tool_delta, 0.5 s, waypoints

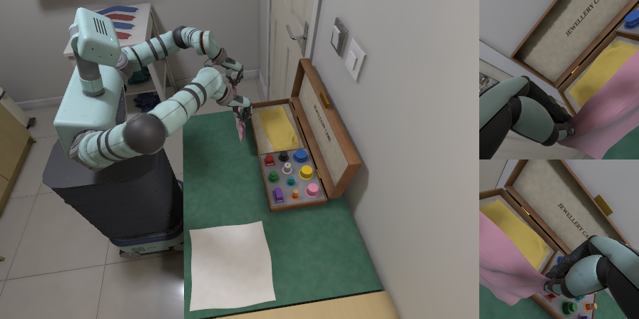R -35 685 701, 0 100 0, 99 0 13, 0, tips 12 31 105, 18 41 105, 4 41 106. L -60 687 902, 0 100 0, -99 0 -12, 0, tips 12 -27 104, 17 -37 104, 4 -39 105. Base. Camera 883, -5 80 60, 100 7 0

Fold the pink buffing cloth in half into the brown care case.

R500562500t502516495i499491496m500495497 L501438500500500500500t502486496i499507496m500504498
